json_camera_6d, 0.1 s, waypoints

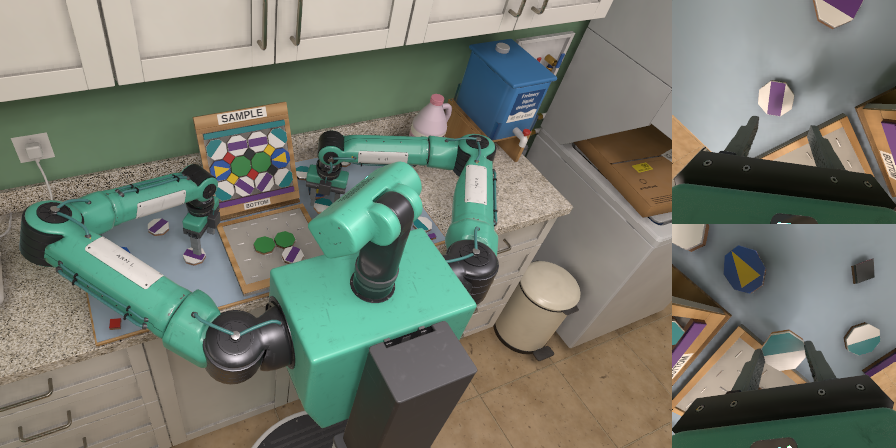R -34 -60 1590, -11 67 73, 98 21 -4, 55. L -351 43 1455, -11 68 73, 30 -68 67, 68. Base. Camera 1207, 11 -67 -73
{"right": {"position": [-0.034, -0.060, 1.590], "rotation": [0.180, -0.712, 0.678, 0.978, 0.205, -0.044], "gripper": 0.055}, "left": {"position": [-0.351, 0.043, 1.455], "rotation": [-0.949, -0.288, 0.127, 0.296, -0.678, 0.673], "gripper": 0.068}, "base": [0.000, 0.000, 0.000]}

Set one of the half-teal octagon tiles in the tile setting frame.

{"right": {"position": [-0.081, -0.047, 1.578], "rotation": [0.281, -0.687, 0.670, 0.954, 0.277, -0.116], "gripper": 0.046}, "left": {"position": [-0.377, 0.055, 1.457], "rotation": [-0.952, -0.281, 0.122, 0.288, -0.681, 0.674], "gripper": 0.068}, "base": [0.000, 0.000, 0.000]}
